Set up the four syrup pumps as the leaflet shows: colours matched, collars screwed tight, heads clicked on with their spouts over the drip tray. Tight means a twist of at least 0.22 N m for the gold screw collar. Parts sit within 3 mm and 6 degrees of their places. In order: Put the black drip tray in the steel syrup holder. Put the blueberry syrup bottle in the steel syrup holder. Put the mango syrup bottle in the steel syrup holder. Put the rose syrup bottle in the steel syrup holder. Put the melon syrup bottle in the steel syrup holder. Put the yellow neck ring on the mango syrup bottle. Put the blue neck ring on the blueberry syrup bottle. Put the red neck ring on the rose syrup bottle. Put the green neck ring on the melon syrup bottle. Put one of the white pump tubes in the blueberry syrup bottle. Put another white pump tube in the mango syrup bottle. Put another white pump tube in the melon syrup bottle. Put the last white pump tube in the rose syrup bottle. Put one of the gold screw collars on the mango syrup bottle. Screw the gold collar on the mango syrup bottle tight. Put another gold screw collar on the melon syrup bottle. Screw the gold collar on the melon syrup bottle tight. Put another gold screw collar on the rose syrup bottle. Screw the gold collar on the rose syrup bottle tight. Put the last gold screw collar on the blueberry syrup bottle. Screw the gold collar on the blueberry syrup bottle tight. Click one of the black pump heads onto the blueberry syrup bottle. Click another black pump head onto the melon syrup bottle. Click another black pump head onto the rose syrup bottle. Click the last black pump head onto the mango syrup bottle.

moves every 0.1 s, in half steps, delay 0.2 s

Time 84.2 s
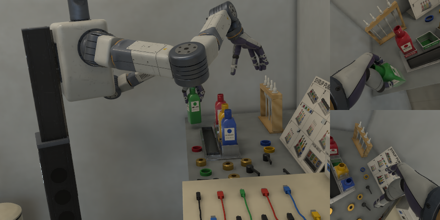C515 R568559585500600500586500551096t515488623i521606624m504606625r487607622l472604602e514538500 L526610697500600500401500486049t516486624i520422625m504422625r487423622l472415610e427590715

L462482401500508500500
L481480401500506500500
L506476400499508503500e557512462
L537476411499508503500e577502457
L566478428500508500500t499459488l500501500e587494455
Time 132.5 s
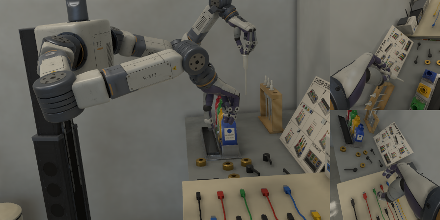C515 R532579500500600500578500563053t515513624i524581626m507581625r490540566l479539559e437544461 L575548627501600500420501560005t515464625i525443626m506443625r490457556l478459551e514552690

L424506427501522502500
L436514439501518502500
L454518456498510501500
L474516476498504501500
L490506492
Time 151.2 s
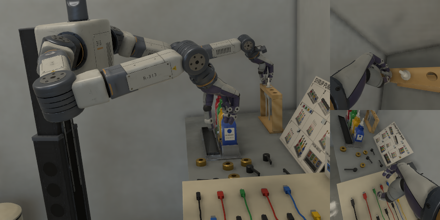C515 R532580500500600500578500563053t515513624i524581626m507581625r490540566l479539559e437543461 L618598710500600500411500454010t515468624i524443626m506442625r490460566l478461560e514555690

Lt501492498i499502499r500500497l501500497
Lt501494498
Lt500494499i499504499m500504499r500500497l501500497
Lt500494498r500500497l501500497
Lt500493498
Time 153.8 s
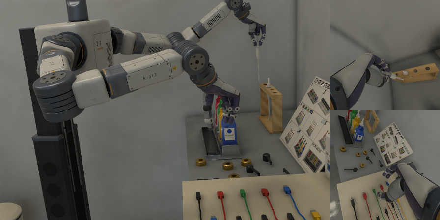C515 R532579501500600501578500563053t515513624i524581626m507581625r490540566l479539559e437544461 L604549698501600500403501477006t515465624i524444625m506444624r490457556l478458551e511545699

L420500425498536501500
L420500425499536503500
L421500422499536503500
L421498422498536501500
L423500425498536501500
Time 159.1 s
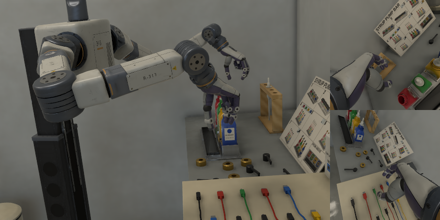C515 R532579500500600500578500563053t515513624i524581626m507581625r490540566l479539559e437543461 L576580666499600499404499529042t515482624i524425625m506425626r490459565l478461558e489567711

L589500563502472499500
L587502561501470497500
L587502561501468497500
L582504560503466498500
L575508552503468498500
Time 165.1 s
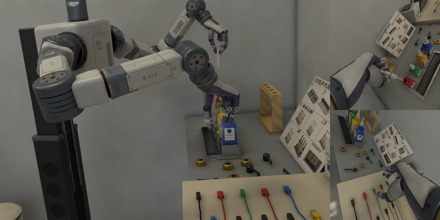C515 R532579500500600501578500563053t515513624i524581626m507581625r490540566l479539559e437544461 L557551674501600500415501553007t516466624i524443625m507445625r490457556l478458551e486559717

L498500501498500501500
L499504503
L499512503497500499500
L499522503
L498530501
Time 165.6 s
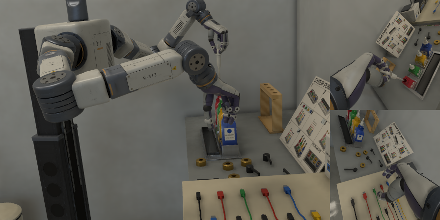C515 R532579500500600500578500563053t515513624i524581626m507581625r490540566l479539559e437544461 L557551674501600499415501553007t516466624i524443625m507445625r490457556l478458551e486560718

L498538501t501489497
L500546500
L500564500
L500582500
L500592500e461554487
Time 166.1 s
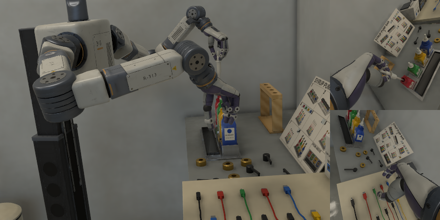C515 R532579500500600501578500563053t515513624i524581626m507581625r490540566l479539559e437544461 L557560675501600499415502553007t516466624i524442625m507445625r490457556l478458551e482565718

L500592500
L500578500
L500562500
L499552498
L499546498
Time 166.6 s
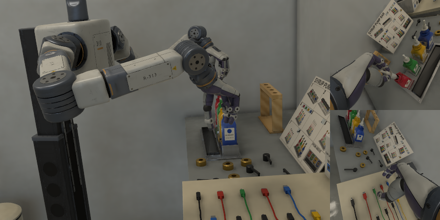C515 R532580500500600501578500563053t515513624i524581626m507581625r490540566l479539559e437544461 L557582675501600498415502553007t516466624i524442625m507445625r490457556l478458551e472577715

L500540500
L500538500
L500528500
L500522500
hold
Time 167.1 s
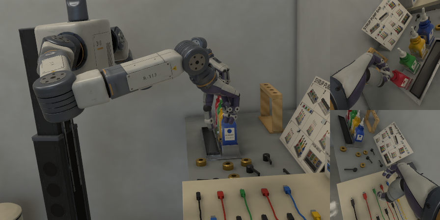C515 R532580500500600501578500563053t515513624i524581626m507581625r490540566l479539559e437544461 L557594675501600498415502553007t516466624i524442625m507445625r490457556l478458551e467581713

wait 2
Lt501492498i499504499m499504498
Lt500497499i500501499m500501499
L500500500t500501500i500499500m500499500
L500492500t500503500i500497500m501496500
L500468500t500505500i500495500m500495500
L500442496t500517500i500483500m500479500r500500503l500502503
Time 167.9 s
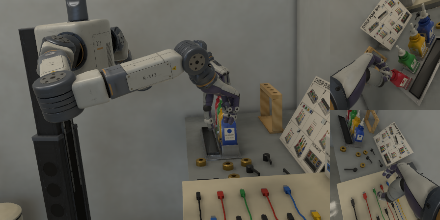C515 R532579500500600501578500563053t515513624i524581626m507581625r490540566l479539559e437544461 L557596675501600499415502553007t516466624i524442625m506445625r490457556l478458551e466582713

L497432473t499526500i500476500m500471500r500501504l500501503
L495438442t499520500i500479500m500477500r500502507l501502506
L492460415m500488500r500501504l501501503e546500479
L491486399r500500504
L490498389r500500502l500500502
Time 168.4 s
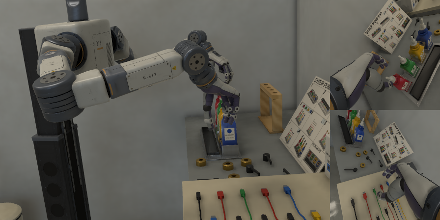C515 R532579501500600500578500563053t515513624i524581626m507581625r490540566l479539559e437544461 L556585671501600499415502553050t515486625i524422625m507420626r490458559l478459553e473578714

L490502389r500500502
L489504391r500500502
L490504389r500500502l500500502
L490504389r500501501
L490504389r500501501e545520420
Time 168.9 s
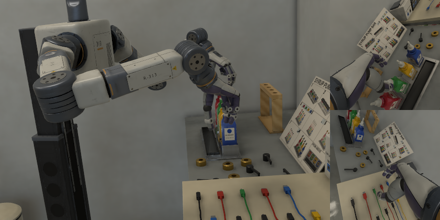C515 R532579500500600500578500563053t515513624i524581626m507581625r490540566l479539559e437544461 L553582641501600499415501553063t515493624i524414625m507414626r490459565l478460558e485581702

L488504390500502500500l501501501e541520415
L489504391
L489504391
L489506391
L489512391
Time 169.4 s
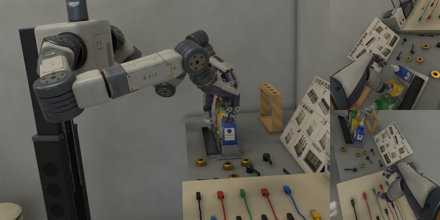C515 R532580500500600500578500563053t515513624i524581626m507581625r490540566l479539559e437544461 L551583612501600499415501553063t515493624i524414625m507414626r490460566l479461560e497586682

L490520393
L490538400500500500500
L491560414
L494582433
L495596454
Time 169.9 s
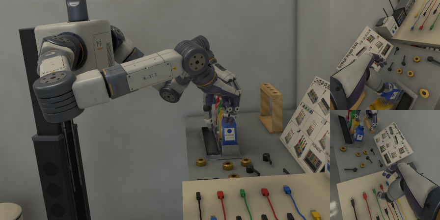C515 R532580500500600500578500563053t515513624i524581626m507581625r490540566l479539559e437544461 L548588584500600500415501553063t515493624i524414625m507414626r490460566l479461560e503588660

L498606478
L499610494
L500612500
L501608502500500500500
L499590503
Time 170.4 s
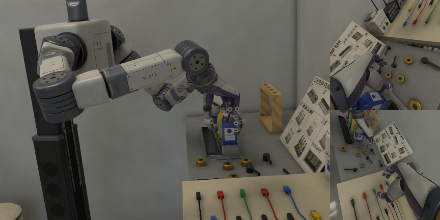C515 R532580500500600500578500563053t515513624i524581626m507581625r490540566l479539559e437544461 L547613573500600500415500553063t515493624i524414625m507414626r490460566l479461560e494596657

L498568501
L500536500
L500514500
hold
hold
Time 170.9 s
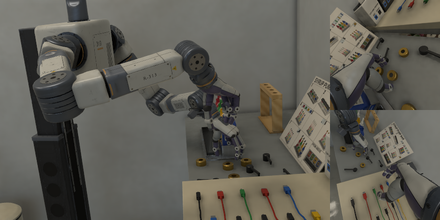C515 R532580500500600500578500563053t515513624i524581626m507581625r490540566l479539559e437544461 L547633573500600500415500553063t515493624i524414625m507414626r490460566l479461560e487600658

L503520501t500494500i500507500m500506500
L503540501t500488500i500513500m500512500
L500544500501500502500i500512500m500512500
L500536500t500489500i500512500m500513500
L500520500t500490500i500505500
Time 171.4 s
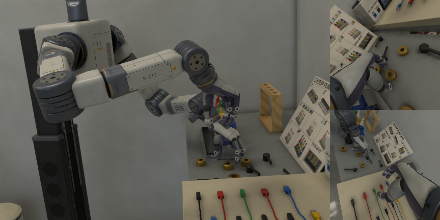C515 R532580500500600500578500563053t515513624i524581626m507581625r490540566l479539559e437544461 L547638573500600500415500553052t515488625i524421625m507419626r490460566l479461560e486601658

Lt500491500i500505500m500506500
Lt500500499i499502499m500501499
Lt501495498i499505499m499504498r500500498l500499498
Lt501492498i499506499m499505498r500500497l501500497
Li499504499m500504499
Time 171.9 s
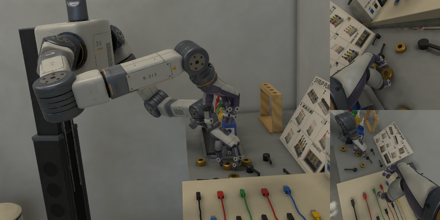C515 R532579500500600500578500563053t515513624i524581626m507581625r490540566l479539559e437544461 L547642573500600500415500553033t514478625i524429626m507430626r490460566l479461560e485602658

Lt501490498i499506499m500504499r500500497l501500497
Lr500500497
Ll500500497
Lm500505499r500500497l500500498
hold
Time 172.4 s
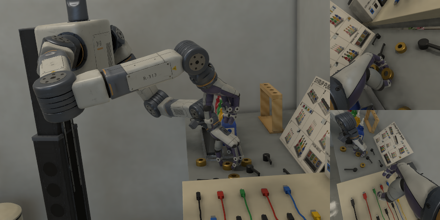C515 R532579500500600500578500563053t515513624i524581626m507581625r490540566l479539559e437544461 L547643573500600500415500553032t515478624i524430625m506432625r490460563l479461556e485602658

Lr500499497l500499498
L502496499
L502472499e512492504
L499442498m500504499r499499498l500499499e519486504
L500412500
L500396500
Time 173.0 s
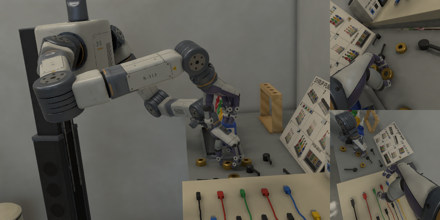C515 R532580500500600500578500563053t515513624i524581626m507581625r490540566l479539559e437544461 L547642573500600500415500553032t515479624i524431625m506432625r490460558l479460553e486601658

L500390500t501489498r500498499l500499499
L500390500t501488498i499507499m500505498
L501388502t501486498m500506498
L503390508t501486497i499508498
L503392524
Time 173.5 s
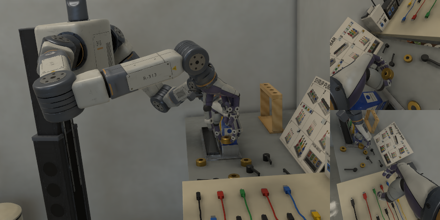C515 R532580500500600501578500563053t515513624i524581626m507581625r490540566l479539559e437543461 L547614573500600500415500553032t515478624i524431625m506432626r490458556l478458551e494596657

L504400540
L509416563
L514434583e521472553
L515454599
L513472605
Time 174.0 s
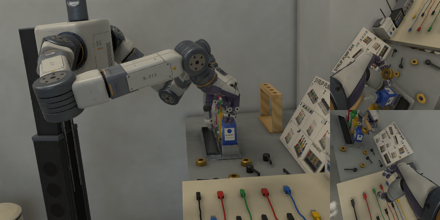C515 R532580500500600501578500563053t515513624i524581626m507581625r490540566l479539559e437543461 L548588581500600500415500553031t515478624i524431625m506432625r490457556l478458551e503588657

L514484609t501488498i499507498m500505498
L517490610t500490498
L516494608i499506499m500504499
L514498606
L511508590
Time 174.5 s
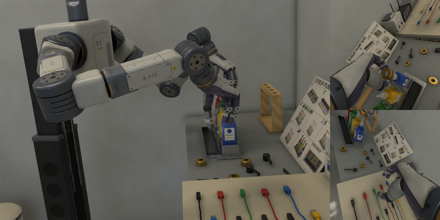C515 R532579500500600501578500563053t515513624i524581626m507581625r490540566l479539559e437543461 L552580609500600500415500553031t515478624i524431625m506432625r490457556l478458551e501584677

L509516567
L505514535
hold
hold
hold
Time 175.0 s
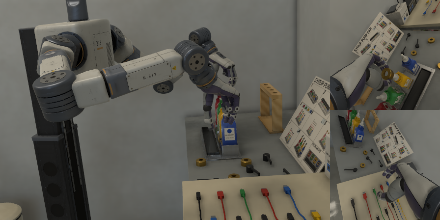C515 R532579501500600500578500563053t515513624i524581626m507581625r490540566l479539559e437543461 L555582629500600500415500553032t514478624i524431625m506432626r490457556l478458551e493583693

L502514499
L502526499
L502538499t502490498
L502542499
L500544500
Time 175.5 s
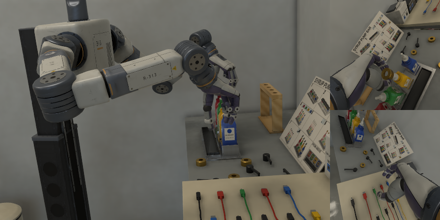C515 R532579500500600500578500563053t515513624i524581626m507581625r490540566l479539559e437543461 L555585629500600500415500553032t514478624i524431625m506432626r490457556l478458551e492584693

L500540500
L500534500
L500526500
L500520500
L500514500
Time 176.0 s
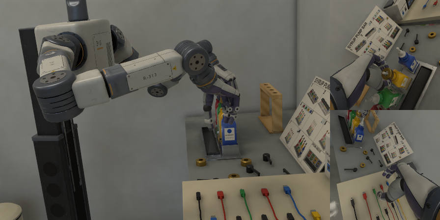C515 R532579500500600501578500563053t515513624i524581626m507581625r490540566l479539559e437543461 L555594629499600500415499553032t515478624i524431626m506432626r490457556l478458551e486588694

L500508500
hold
L500504500t501487498i499507498m500504498
Lt501486497m500505498
L500504500500502500500t501482497i499509498m500507498
